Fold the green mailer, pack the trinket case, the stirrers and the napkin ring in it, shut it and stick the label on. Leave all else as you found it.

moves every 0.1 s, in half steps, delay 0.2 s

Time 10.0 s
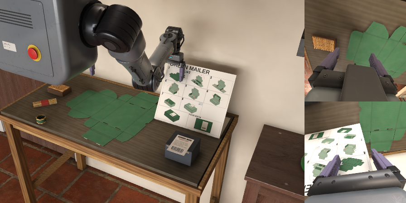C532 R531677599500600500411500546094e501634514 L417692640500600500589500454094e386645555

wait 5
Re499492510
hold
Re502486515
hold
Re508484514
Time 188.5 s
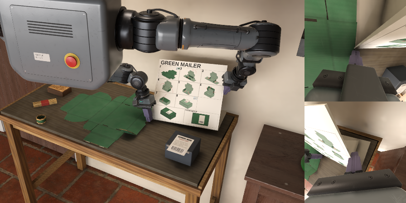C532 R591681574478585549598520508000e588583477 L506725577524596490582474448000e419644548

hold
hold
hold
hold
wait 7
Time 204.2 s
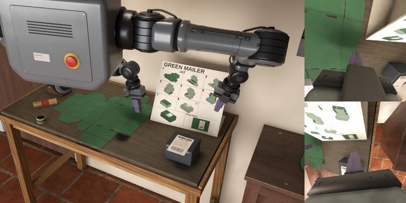C532 R574684540479594525592528473000e585581458 L492712578517598495588482455000e413651541

R398502494478514501500
R399502496478514501500
R399502496478514501500e507504586
R402502494479514500500e502502593
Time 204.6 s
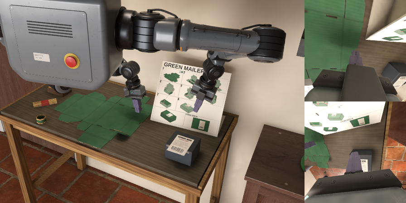C532 R552685538479597511588523459000e587582467 L492712578517598495588482455000e413651541

R412502495481514499500 Le500500504
R435502496486510499500
R460500498490506499500
R480500498
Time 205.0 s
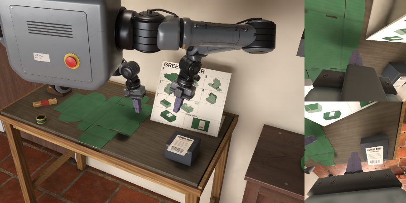C532 R531685537480598499584516448000e587583486 L492712578517598495588482455000e413651542

hold
hold
hold
hold
hold
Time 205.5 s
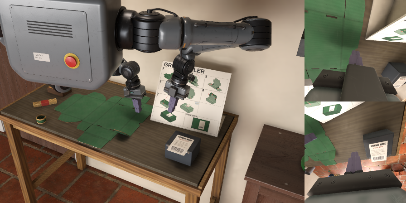C532 R528685537481598496583514446000e587584493 L492712578517598495588482455000e413651542

R504500502
hold
hold
hold
L500498500
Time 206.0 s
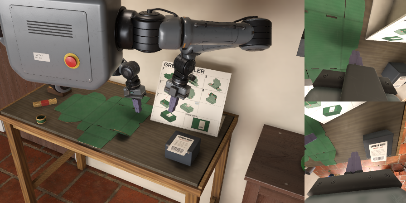C532 R528685537481598496583514446000e587584492 L492712578517598495588482455000e413651542

L503494505502500499500
L506488515507500496500e492496518
L508482523511500496500e485490534
L511474528513502495500e483486542
L511472528514504492500e479480549
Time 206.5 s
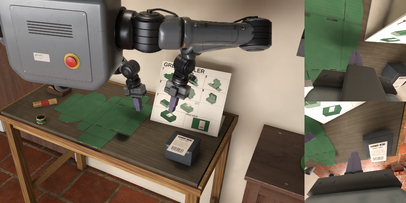C532 R528685537481598496583514446000e587584492 L493710580519598499588482455000e412650543

L507472524512504493500e472476555
L497476518510506494500e468470562
R500500500 L485486513510506497500e462464566
L468496509505506501500e457458566
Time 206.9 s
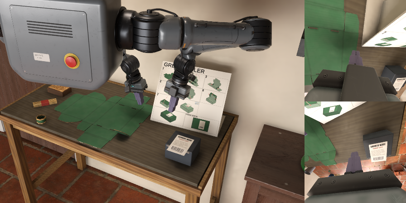C532 R528685537481598496583514446000e587584492 L495704585524597508585483451000e407646554

L451506503500506504500e456452564
L436514500496502509500e454450561
L418522498494500513500e456448555
L407524498491498517500e456448548
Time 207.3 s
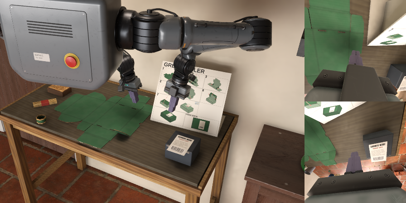C532 R528685537481598496583514446000e587584492 L486704587523597510583486447000e398637568

L401524499490494519500e459450542
L403520500490492519500e462456533
L412516499491492517500e467462526
L428512499492494514500e474468519
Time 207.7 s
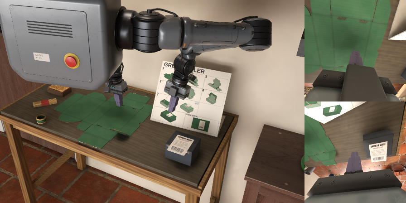C532 R528685537481598496583514446000e587584492 L466710586510599505586494450000e388626579

L449508499494496510500e484478512
L472504500497496506500e492488507
L490502499
hold
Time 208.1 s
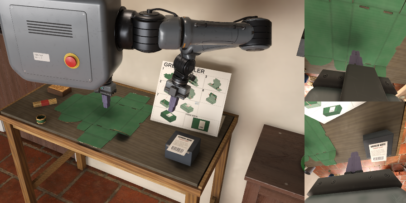C532 R528685537481598496583514446000e587584492 L451712586501600500589500454000e382619583

hold
R500500500500500500540 L501500502500500500540
R495504503500500500540 L500502500500500500540
R487510510498500501540 L500508500500500500540
R474518519498500501540 L497516499500500500540
R465524527499500498540 L497520499500500500540
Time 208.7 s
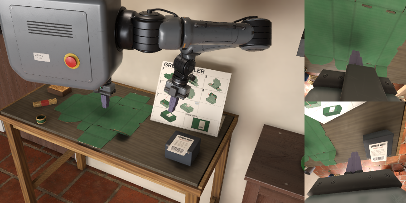C532 R528685538481598496583514446000e586584493 L451712586500600500589500455001e382619584

R461530529499500498532 L497524499500500500540
R459532533498500501500 L499526498500498500540
R457534534498500501500 L499526498500498500536
R456534536497500499500 L497526499
